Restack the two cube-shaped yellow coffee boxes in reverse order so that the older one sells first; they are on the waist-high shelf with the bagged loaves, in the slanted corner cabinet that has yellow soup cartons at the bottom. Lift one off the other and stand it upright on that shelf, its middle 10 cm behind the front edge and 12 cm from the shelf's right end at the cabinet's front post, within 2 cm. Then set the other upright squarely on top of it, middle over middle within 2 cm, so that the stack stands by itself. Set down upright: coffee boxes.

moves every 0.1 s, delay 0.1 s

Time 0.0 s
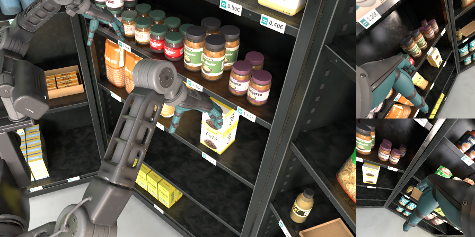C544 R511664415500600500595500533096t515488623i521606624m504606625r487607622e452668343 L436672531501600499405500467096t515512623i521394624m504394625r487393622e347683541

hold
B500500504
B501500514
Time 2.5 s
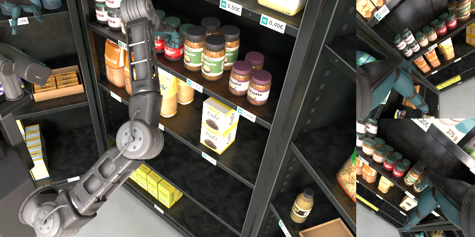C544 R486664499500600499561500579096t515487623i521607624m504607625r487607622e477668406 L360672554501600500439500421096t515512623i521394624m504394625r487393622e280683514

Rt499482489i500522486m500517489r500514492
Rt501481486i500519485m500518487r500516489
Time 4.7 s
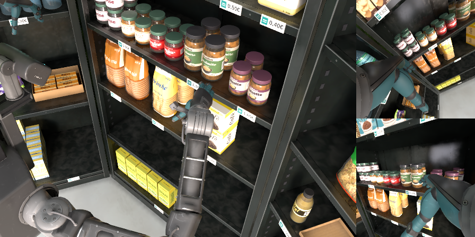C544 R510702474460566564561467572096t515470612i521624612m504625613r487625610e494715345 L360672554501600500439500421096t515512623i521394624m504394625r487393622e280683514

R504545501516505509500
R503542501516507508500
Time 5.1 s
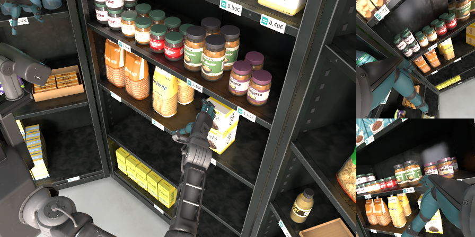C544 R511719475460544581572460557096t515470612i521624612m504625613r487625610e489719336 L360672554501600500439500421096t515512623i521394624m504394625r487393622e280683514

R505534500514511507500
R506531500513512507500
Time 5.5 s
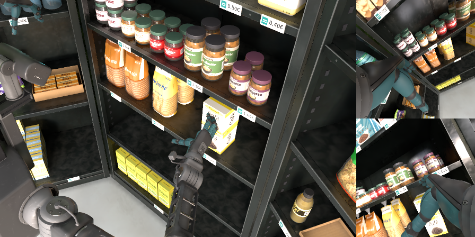C544 R515732475472524593584459536096t515470612i521624612m504625613r487625610e489721335 L360672554501600500439500421096t515512623i521394624m504394625r487393622e280683514

R511527500511515507500
R513526500510516507500e509506515
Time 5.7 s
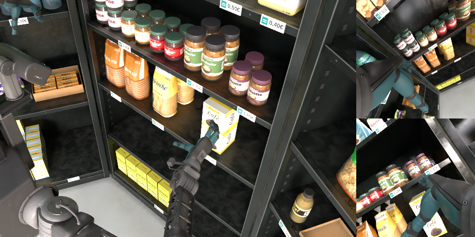C544 R517738475481515597589461523096t515470612i521624612m504625613r487625610e490722337 L360672554501600500439500421096t515512623i521394624m504394625r487393622e280683514

R513525501509516506500e510505519
R514523503507517506500e511507523
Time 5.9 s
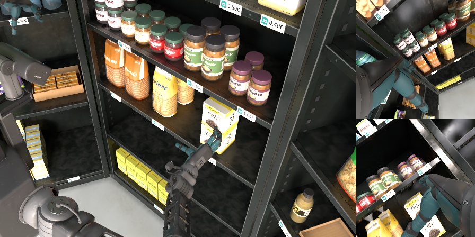C544 R520743475492508599593464510096t515470612i521624612m504625613r487625610e492723341 L360672554501600500439500421096t515512623i521394624m504394625r487393622e280683514

R514525504506517506500e511510526
R514523506506518506500e512509530
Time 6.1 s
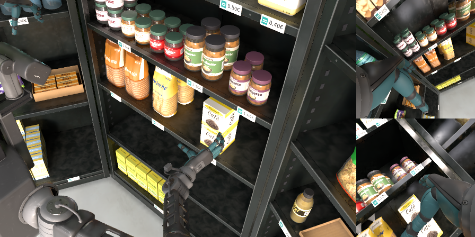C544 R524748476505504600595468497096t515470612i521624612m504625613r487625610e494725346 L360672554501600500439500421096t515512623i521394624m504394625r487393622e280683514

R513521509506518506500e511511533
R511518513505518506500e510513538
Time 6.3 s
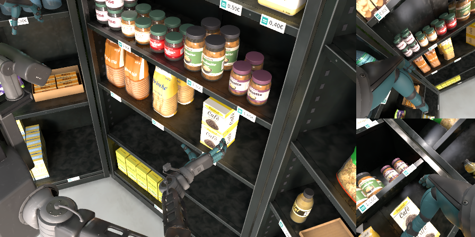C544 R527752477518500598595473483096t515470612i521624612m504625613r487625610e497727353 L360672554501600500439500421096t515512623i521394624m504394625r487393622e280683514

R508518516505518507500
R505515520504518507500
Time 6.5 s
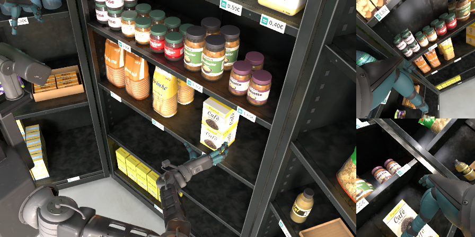C544 R530756480530497595593478470096t515470612i521624612m504625613r487625610e498730361 L360672554501600500439500421096t515512623i521394624m504394625r487393622e280683514

R501511525504517507500
R496506529504517508500
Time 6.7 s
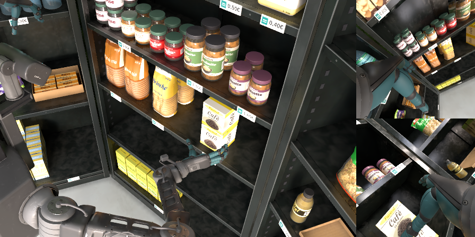C544 R531758485542497591589483458096t515470612i521624612m504625613r487625610e499733371 L360672554501600500439500421096t515512623i521394624m504394625r487393622e280683514

R491503532504517508500
R485499533503516508500
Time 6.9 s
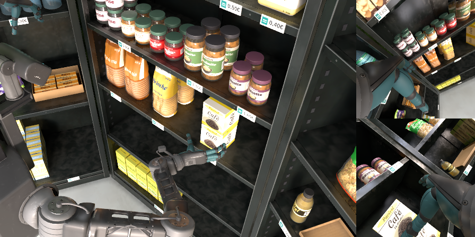C544 R529759491553497585584490447096t515470612i521624612m504625613r487625610e499737382 L360672554501600500439500421096t515512623i521394624m504394625r487393622e280683514

R482497532503513508500
R483495525502510506500
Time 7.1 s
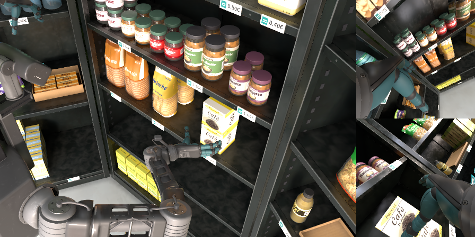C544 R526759497561498579579495439096t515470612i521624612m504625613r487625610e497739393 L360672554501600500439500421096t515512623i521394624m504394625r487393622e280683514

R487495518501507505500
R492496510501504503500
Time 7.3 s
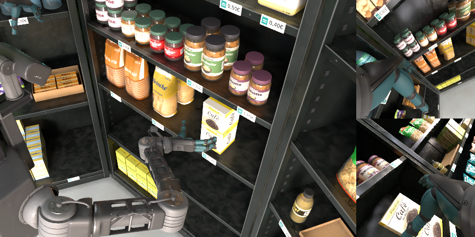C544 R523758501566500575575499434096t515470612i521624612m504625613r487625610e495740399 L360672554501600500439500421096t515512623i521394624m504394625r487393622e280683514

R496498505
R498500502
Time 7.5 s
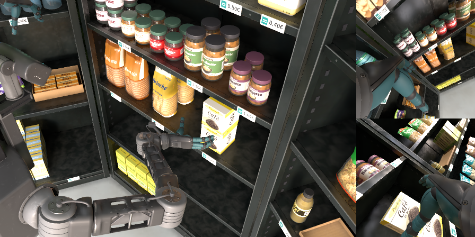C544 R522757503567500574574500433096t515470612i521624612m504625613r487625610e494740401 L360672554501600500439500421096t515512623i521394624m504394625r487393622e280683514

R499500501500500500500
hold
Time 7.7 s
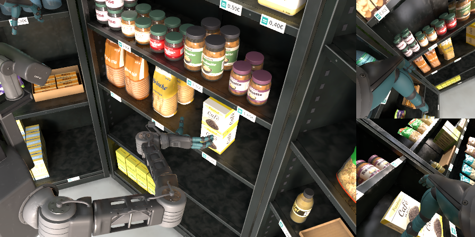C544 R522757503567500574574500433096t515470612i521624612m504625613r487625610e494740402 L360672554501600500439500421096t515512623i521394624m504394625r487393622e280683514

hold
R505500505
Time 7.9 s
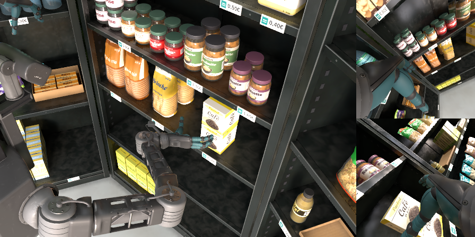C544 R522757503567500574574500433096t515470612i521624612m504625613r487625610e494740402 L360672554501600500439500421096t515512623i521394624m504394625r487393622e280683514

R511501511
R518502520
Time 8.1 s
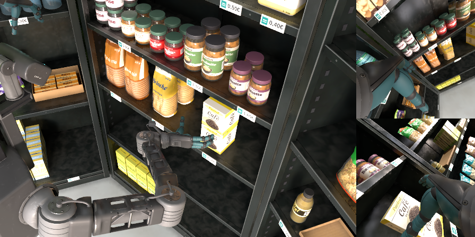C544 R524757505567500574574500433096t515470612i521624612m504625613r487625610e494740403 L360672554501600500439500421096t515512623i521394624m504394625r487393622e280683514

R523503526
R526503529500501500500
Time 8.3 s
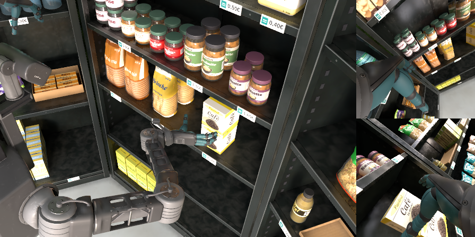C544 R529758510567500574574500433096t515470612i521624612m504625613r487625610e492741407 L360672554501600500439500421096t515512623i521394624m504394625r487393622e280683514

R526502529
R522501525
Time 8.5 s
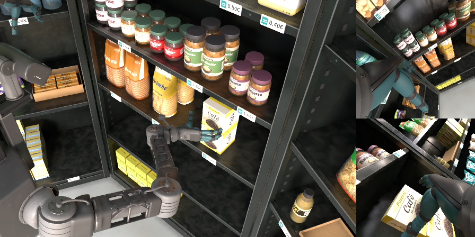C544 R535759517568499574574500432096t515470612i521624612m504625613r487625610e490741413 L360672554501600500439500421096t515512623i521394624m504394625r487393622e280683514

R517500519
R512500514
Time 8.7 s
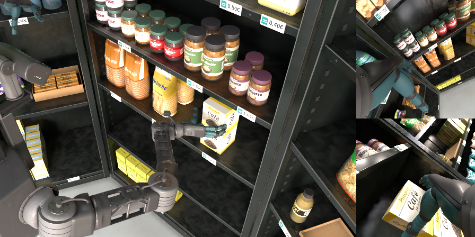C544 R538759521568499574574500432096t515470612i521624612m504625613r487625610e487741417 L360672554501600500439500421096t515512623i521394624m504394625r487393622e280683514

R508500510
R505500507
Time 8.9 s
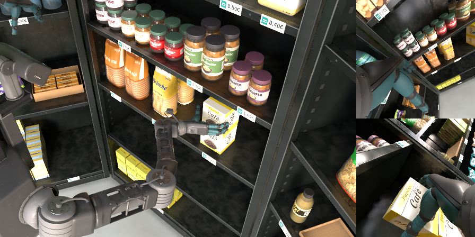C544 R540759523568499574574500432096t515470612i521624612m504625613r487625610e486741419 L360672554501600500439500421096t515512623i521394624m504394625r487393622e280683514

R502500504
R501500502
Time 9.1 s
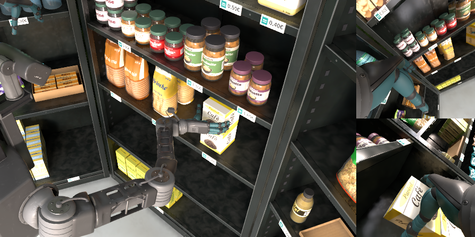C544 R541759524567500574574500433096t515470612i521624612m504625613r487625610e485741420 L360672554501600500439500421096t515512623i521394624m504394625r487393622e280683514

hold
hold
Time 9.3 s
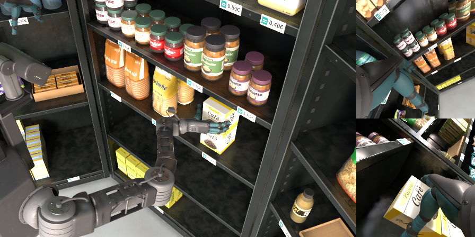C544 R541759524567500574574500433096t515470612i521624612m504625613r487625610e485741421 L360672554501600500439500421096t515512623i521394624m504394625r487393622e280683514

hold
Rt488505503
Rt490515508
Rt491520509
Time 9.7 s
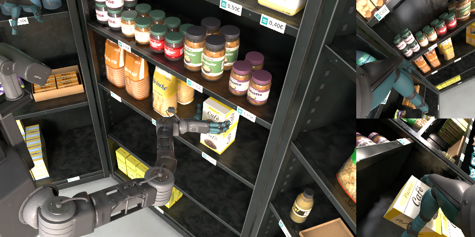C544 R541759524568500574574500432096t509473615i521624612m504625613r487625610e485741420 L360672554501600500439500421096t515512623i521394624m504394625r487393622e280683514

Rt492520506
Rt496529506
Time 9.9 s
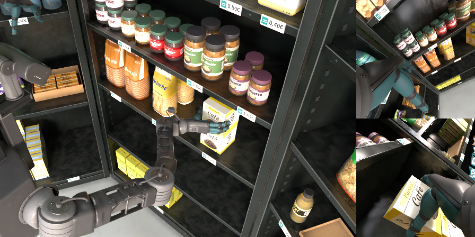C544 R541759524567500574574500433096t504485620i521625612m504625613r487625610e485741421 L360672554501600500439500421096t515512623i521394624m504394625r487393622e280683514

Rt498532505
Rt501535504
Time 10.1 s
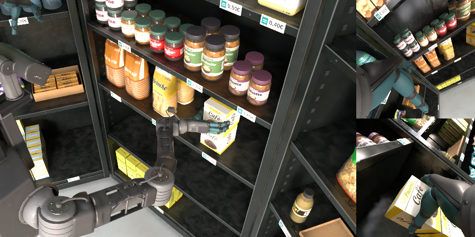C544 R541758524567500574574500433096t502494623i521628610m504626613r487626609e485741420 L360672554501600500439500421096t515512623i521394624m504394625r487393622e280683514

Rt502535502i500495503
Rt502535501
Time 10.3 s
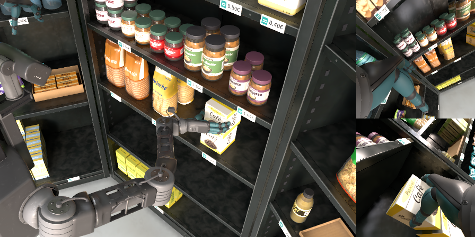C544 R541758524567500574574500433096t503501624i521631608m504629611r487629607e485741420 L360672554501600500439500421096t515512623i521394624m504394625r487393622e280683514

Rt503535500r500495503
Rt504533500i500490507m500494503r500493504
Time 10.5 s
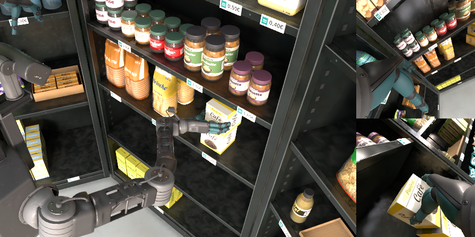C544 R541758524567500574574500433096t503506624i521633606m504630610r487631606e485741420 L360672554501600500439500421096t515512623i521394624m504394625r487393622e280683514

Ri500491507r500492505
Rt503529500i500490507m500492504r500491505
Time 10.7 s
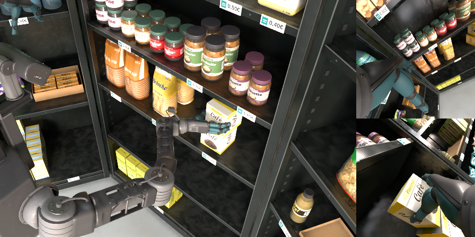C544 R541759524567500574574500433096t505508624i521634606m504631610r487631606e485741420 L360672554501600500439500421096t515512623i521394624m504394625r487393622e280683514

R500495499t502529500
R500490499500500500500
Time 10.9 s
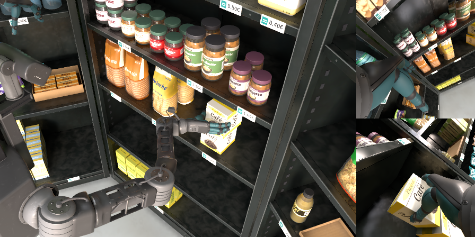C544 R541758524568500574574500432096t504508624i521634606m504631610r487631605e486741420 L360672554501600500439500421096t515512623i521394624m504394625r487393622e280683514

R500487500
R500488501
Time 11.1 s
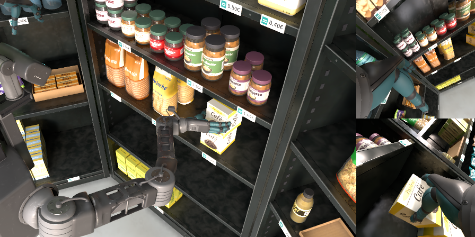C544 R541756524568500574574500432096t503509624i521633606m504631610r487632605e486739420 L360672554501600500439500421096t515512623i521394624m504394625r487393622e280683514

R500491501
R500494501
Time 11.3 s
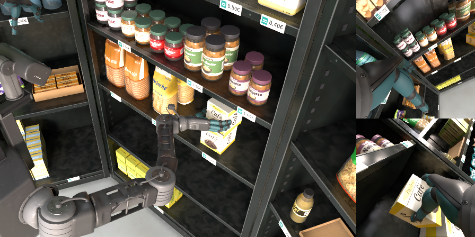C544 R541754524568500574574500432096t503509624i521633606m504631610r487632605e487739420 L360672554501600500439500421096t515512623i521394624m504394625r487393622e280683514

hold
hold
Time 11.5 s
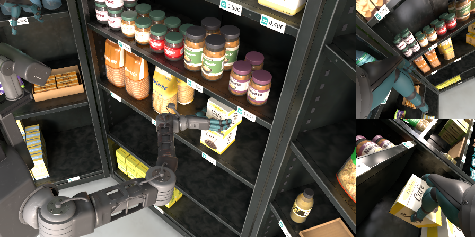C544 R541753524568500574574500432096t503509624i521633606m504631610r487632605e487738420 L360672554501600500439500421096t515512623i521394624m504394625r487393622e280683514

hold
R506500494
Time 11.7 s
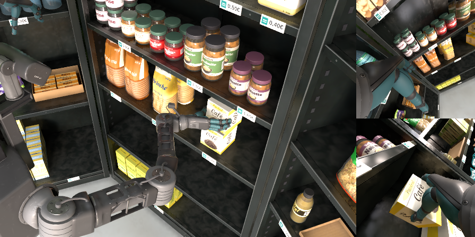C544 R541753524568500574574500432096t503509624i521633606m504631610r487632605e487738420 L360672554501600500439500421096t515512623i521394624m504394625r487393622e280683514

R514500488501499499500
R525500478501498499500e514495478
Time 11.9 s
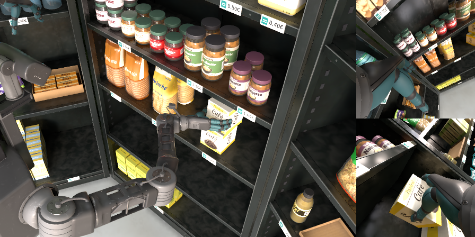C544 R543753522567499574574500433096t503509624i521633606m504631610r487632605e488738417 L360672554501600500439500421096t515512623i521394624m504394625r487393622e280683514

R532500472501498499500
R538499467501498499500
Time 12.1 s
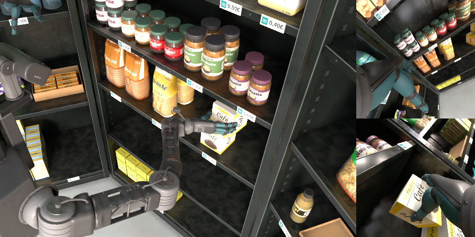C544 R550753516566499575575500434096t503509624i521633606m504631610r487632605e491737411 L360672554501600500439500421096t515512623i521394624m504394625r487393622e280683514

R538503467501498499500
R534510470502498499500
